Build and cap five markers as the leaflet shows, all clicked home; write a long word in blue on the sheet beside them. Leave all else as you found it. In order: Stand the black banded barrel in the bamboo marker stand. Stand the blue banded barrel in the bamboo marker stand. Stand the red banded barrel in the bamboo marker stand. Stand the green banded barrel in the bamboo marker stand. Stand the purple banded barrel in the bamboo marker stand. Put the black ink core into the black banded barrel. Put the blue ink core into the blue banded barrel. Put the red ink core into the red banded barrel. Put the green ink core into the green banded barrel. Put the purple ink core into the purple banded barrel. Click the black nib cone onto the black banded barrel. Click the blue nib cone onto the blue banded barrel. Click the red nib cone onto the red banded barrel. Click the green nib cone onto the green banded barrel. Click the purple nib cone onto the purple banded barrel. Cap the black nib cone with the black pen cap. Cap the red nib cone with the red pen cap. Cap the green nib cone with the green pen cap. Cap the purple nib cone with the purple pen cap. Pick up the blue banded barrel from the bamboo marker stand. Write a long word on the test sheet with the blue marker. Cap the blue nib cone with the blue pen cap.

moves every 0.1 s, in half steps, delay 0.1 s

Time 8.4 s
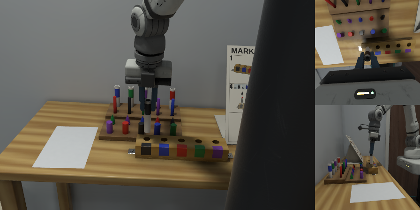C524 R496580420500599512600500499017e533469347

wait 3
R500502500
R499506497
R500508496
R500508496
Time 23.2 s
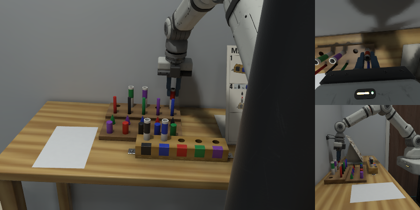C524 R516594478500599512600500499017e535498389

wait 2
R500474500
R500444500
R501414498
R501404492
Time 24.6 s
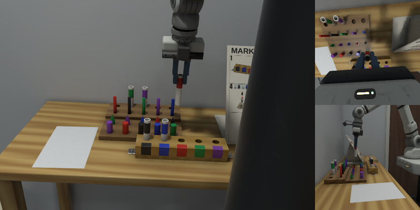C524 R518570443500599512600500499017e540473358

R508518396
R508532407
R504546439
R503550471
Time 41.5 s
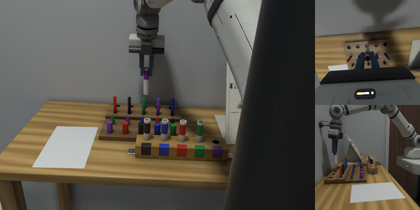C524 R495572474500599512600500499017e528491381

R568490423
R571500420
R572500418
R574500419
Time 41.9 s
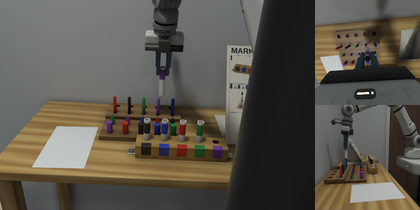C524 R507570460500599512600500500017e534481370

R573500421
R571502420
R571500420
R571500420
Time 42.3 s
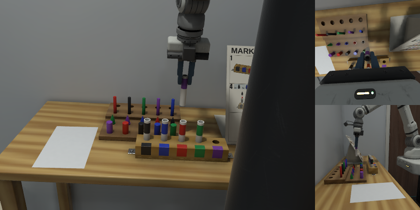C524 R523570443500599512600500499017e542471355

R571502420
R568518423
R560534433
R540546457
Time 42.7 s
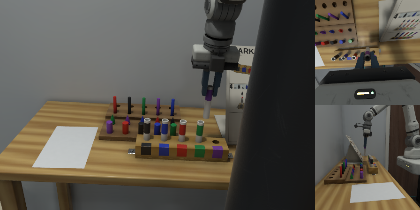C524 R539572425500599512600500500017e549465340

R518550481
R504536495500500500500
R500516500
R500504500
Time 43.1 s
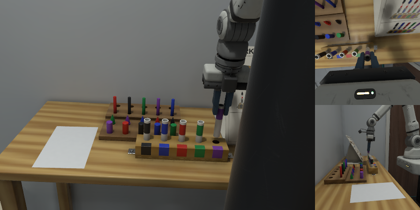C524 R544581420500599512600500499017e550465341

R500502500
hold
hold
hold
R500500500
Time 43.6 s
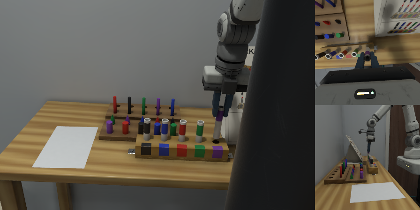C524 R544582420500599512600500499017e550465341

R501504498
R500506494
R500508494
R500510496
R500510500
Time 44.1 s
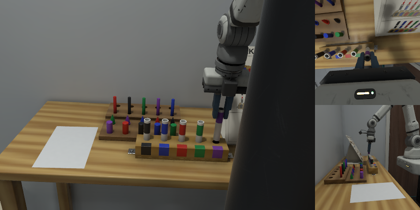C524 R544583419500599512600500499017e550465341

R500510500
R500510500
R501510498
R500506500
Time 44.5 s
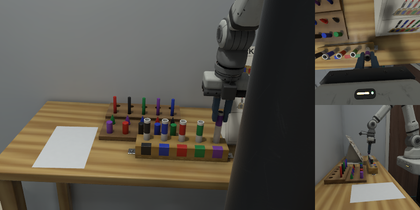C524 R544586419500599512600500499017e550466343

R500502500
hold
hold
R500514500
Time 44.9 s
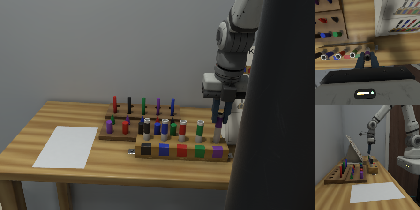C524 R544587419500599512600500499017e550466343

R500528500
R500532500
R500528500500500500513
R501516498
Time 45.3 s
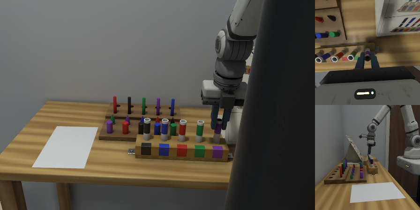C524 R544592419500599512600500499017e549467347

hold
hold
R500500500
hold
